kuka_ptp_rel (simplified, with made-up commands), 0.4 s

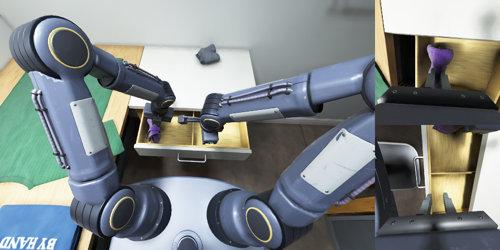R joints -20 26 19 128 -47 41 -20, 331 -50 864, 17 3 -98, 98 9 18, 29. L joints -14 41 2 114 -55 48 61, 413 166 791, 5 28 -96, 1 -96 -28, 11. Torso joints 448. Base. Head 3 60. Camera 38 4 1444, 49 3 -87, 5 -100 0

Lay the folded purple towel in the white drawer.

R: PTP_REL {A1 10.31, A2 0.87, A3 -1.27, A4 -12.34, A5 0.03, A6 -0.78, A7 -19.99}
L: PTP_REL {A1 -4.74, A2 9.18, A3 -1.50, A4 -3.06, A5 -2.43, A6 -1.80, A7 7.83}
L: GRIP(5.2)
